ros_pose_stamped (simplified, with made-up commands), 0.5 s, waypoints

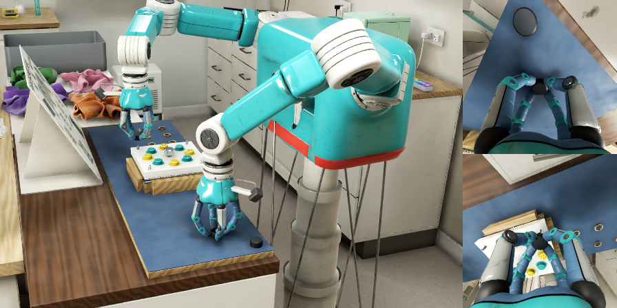R 492 -89 110, -1 0 -100, -92 -40 1, 18, tips 0 -15 122, 15 0 122, 0 16 122, -16 0 122. L 432 295 31, 0 -1 -100, 15 99 -1, 23, tips 0 18 123, 18 0 123, 0 -19 123, -18 0 123. Base. Camera 847 1300 656, -37 -84 -39, -92 39 3
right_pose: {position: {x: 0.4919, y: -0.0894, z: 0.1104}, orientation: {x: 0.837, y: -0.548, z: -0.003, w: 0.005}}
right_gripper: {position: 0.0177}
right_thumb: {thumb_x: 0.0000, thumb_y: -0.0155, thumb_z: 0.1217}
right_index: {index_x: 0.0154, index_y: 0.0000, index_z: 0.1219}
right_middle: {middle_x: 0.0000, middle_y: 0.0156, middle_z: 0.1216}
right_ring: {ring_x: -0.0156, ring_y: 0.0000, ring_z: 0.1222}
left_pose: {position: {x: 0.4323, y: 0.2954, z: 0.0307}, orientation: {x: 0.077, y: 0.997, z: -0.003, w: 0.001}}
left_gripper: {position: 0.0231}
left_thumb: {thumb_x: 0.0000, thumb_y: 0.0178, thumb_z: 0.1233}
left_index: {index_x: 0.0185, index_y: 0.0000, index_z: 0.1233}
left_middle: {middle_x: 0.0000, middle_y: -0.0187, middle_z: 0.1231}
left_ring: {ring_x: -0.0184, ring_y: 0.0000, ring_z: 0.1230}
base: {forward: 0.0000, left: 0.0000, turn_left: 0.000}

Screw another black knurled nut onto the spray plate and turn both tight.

right_pose: {position: {x: 0.4918, y: -0.0894, z: 0.1105}, orientation: {x: 0.837, y: -0.548, z: -0.003, w: 0.005}}
right_gripper: {position: 0.0032}
right_thumb: {thumb_x: 0.0000, thumb_y: -0.0005, thumb_z: 0.1128}
right_index: {index_x: -0.0081, index_y: 0.0000, index_z: 0.1073}
right_middle: {middle_x: 0.0000, middle_y: -0.0069, middle_z: 0.1081}
right_ring: {ring_x: 0.0085, ring_y: 0.0000, ring_z: 0.1072}
left_pose: {position: {x: 0.4236, y: 0.2572, z: 0.0645}, orientation: {x: 0.100, y: 0.995, z: -0.001, w: 0.002}}
left_gripper: {position: 0.0030}
left_thumb: {thumb_x: 0.0000, thumb_y: 0.0004, thumb_z: 0.1136}
left_index: {index_x: -0.0053, index_y: 0.0000, index_z: 0.1101}
left_middle: {middle_x: 0.0000, middle_y: 0.0046, middle_z: 0.1100}
left_ring: {ring_x: 0.0048, ring_y: 0.0000, ring_z: 0.1102}
base: {forward: 0.0001, left: 0.0000, turn_left: 0.000}
